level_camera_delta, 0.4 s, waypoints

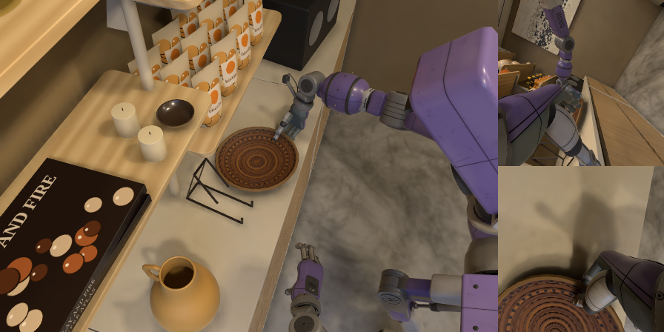R 93 1047 926, -64 52 -56, 33 85 41, 0, tips 15 36 124, 20 51 126, 4 52 125, -12 48 122. L 122 989 429, -28 79 55, -43 41 -80, 96, tips 15 9 124, 21 -102 125, 4 -102 125, -12 -103 122. Camera 1074, 0 79 61, 100 0 0

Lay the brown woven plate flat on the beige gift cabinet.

R502497502500500500500t500499500i500501500m500501500r500501500 L500500500500500500499t500500500i500500500m500500500r500500500
